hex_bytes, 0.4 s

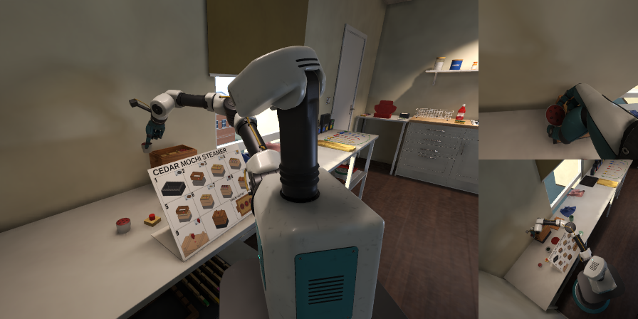R -410 269 938, -32 94 -11, -33 0 94, 27, tips 16 18 124, 16 74 125, 6 45 63, -10 43 56, -22 42 51. Base. Camera 1399, 0 34 94, 100 -1 0

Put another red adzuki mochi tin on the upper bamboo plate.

8017FF7FC800800800E1980080080080080080080080080080080080080080080096E7216BA
